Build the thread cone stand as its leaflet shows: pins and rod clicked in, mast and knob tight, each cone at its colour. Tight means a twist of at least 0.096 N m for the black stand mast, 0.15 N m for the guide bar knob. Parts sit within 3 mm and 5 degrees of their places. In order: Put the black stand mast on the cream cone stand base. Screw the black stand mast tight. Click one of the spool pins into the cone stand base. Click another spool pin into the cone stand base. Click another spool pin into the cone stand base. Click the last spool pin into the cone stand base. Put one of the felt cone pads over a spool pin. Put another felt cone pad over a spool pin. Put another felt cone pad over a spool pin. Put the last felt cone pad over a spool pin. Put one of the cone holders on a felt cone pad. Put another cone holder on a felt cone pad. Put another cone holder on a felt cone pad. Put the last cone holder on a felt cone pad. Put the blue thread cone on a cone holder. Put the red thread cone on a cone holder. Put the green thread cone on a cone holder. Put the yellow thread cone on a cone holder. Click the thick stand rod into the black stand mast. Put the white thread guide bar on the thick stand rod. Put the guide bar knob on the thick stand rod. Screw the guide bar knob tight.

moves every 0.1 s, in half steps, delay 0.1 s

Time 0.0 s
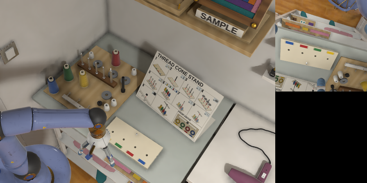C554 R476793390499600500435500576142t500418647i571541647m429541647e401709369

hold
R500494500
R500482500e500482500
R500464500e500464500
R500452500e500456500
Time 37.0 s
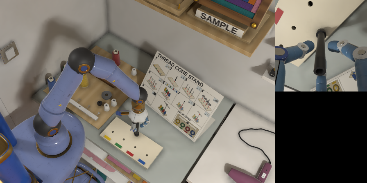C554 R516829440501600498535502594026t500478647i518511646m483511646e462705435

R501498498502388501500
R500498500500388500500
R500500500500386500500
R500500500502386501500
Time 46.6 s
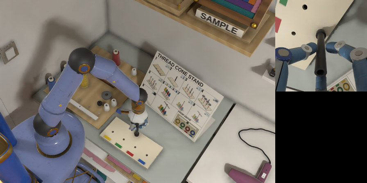C554 R516830440500600500559500581016t500485647i514509646m486508647e462706435

Rt500499500i496497500
Ri496497500
Rt500505498i497498498m506496498
Rt500511496i490494494m513492494
R500500500500502500500t500513495i488493492m515491492
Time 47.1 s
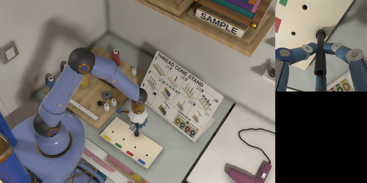C554 R515830440500600500559500581012t500486647i511506647m486508647e462706435

R500500500500518500500t500513494i486492491m516490491
R500500500500538500500
R502500501500564500500e495504524
R500500500500588500500
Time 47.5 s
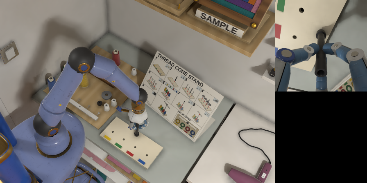C554 R516830440500600499574500567010t500488647i511506646m488509647e462706437

R500500500500600500500t500514493i484492490m517488489
R500500500501600498500t500516491i482491488m519487487
R500500500501600498500t500517490i480490486m521485485
R498500499502600501500
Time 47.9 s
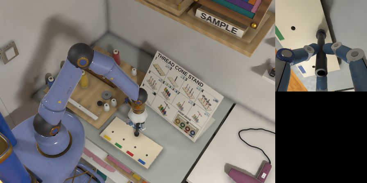C554 R516830440500600499600500499010t500488646i511506646m488509646e460707443

R498500499502600501500e490514535
R498500499500602500500t500516491
R498500499500602500500
R498500499500596500500i479491487m520484486
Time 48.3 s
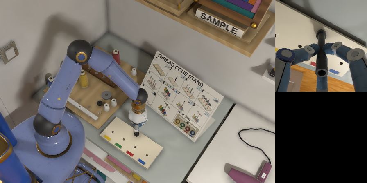C554 R516830441500600500572500430010t500489646i511506646m489509646e458710450

R496500498500576500500
R496500500500550500500
R496500500500526500500
hold
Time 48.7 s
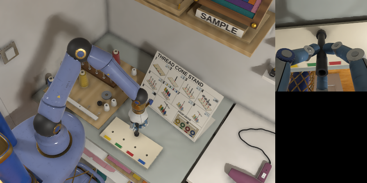C554 R516830440500600500529500404010t500489646i511506646m489509646e457713455

hold
R496500500500518500500t501516491i478492487m519483486
R496500500500538500500
R496500500499546502500
